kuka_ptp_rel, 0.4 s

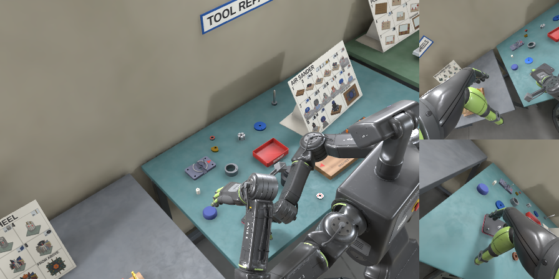R joints 72 -17 -100 90 -142 103 -67, 355 178 914, 3 -1 -100, 99 -12 3, 96, tips 15 -12 123, 23 106 124, 6 106 125, -10 39 74, -21 38 73. L joints 104 88 -47 130 103 -106 44, 291 342 1248, 0 0 -100, -100 0 0, 96, tips 15 12 123, 21 -106 124, 4 -106 125, -13 -107 122, -28 -104 102. Torso joints 470. Base. Camera -247 878 2266, 55 -47 -69, -72 -69 -10

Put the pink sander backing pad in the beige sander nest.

R: PTP_REL {A1 0.39, A2 0.88, A3 0.08, A4 0.67, A5 0.13, A6 -0.47, A7 -0.57}
R: SET_ring({ring_x -0.3, ring_y 0.7, ring_z -1.8})
R: SET_little({little_x 1.0, little_y -1.5, little_z -2.8})
L: PTP_REL {A1 0.01, A2 -0.06, A3 0.00, A4 0.00, A5 -0.01, A6 -0.03, A7 0.05}
